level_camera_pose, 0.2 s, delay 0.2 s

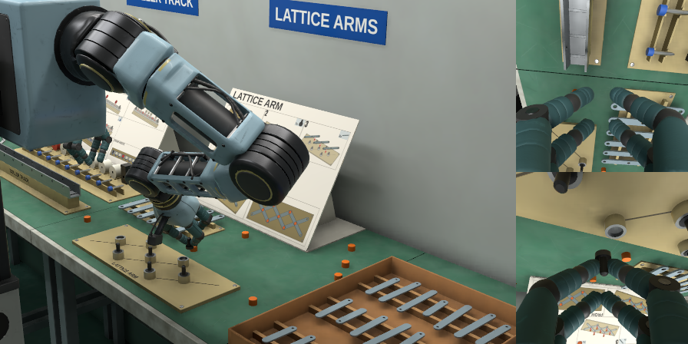R -125 584 1348, 28 77 58, -90 0 44, 3, tips 18 -8 131, 19 11 132, -19 5 130, -19 -7 130. L -395 531 1664, 10 99 -10, 68 0 73, 14, tips 19 15 131, 19 -15 131, -19 -15 131, -19 15 131. Base. Camera 662, 0 32 95, 100 -1 0
R469646587528577558410500544003t500500500i500500500m500500500r500500500 L401633666510599490568500573014t500500500i500500500m500500500r500500500 B500500500

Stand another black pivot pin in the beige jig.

R465647587527577558410499544000t500506497i500491496m500494497r500505498 L401633666510599490568500573015r500501500
